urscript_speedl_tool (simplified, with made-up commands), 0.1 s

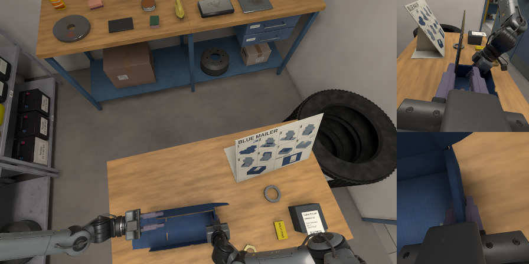R 76 972 -68, -6 88 48, 99 0 13, 13. L -143 770 -55, 97 17 14, 13 9 -99, 28. Base. Camera 997, 0 93 36, 100 0 0

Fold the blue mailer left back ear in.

right: speedl(in_tool([0.000, 0.000, 0.000, 0.00, 0.00, 0.00]), a=5)
right: rq_move(236)
left: speedl(in_tool([0.004, 0.002, -0.007, 0.00, 0.00, 0.00]), a=5)
left: rq_move(180)
set_base([0.000, 0.000, 0.00])
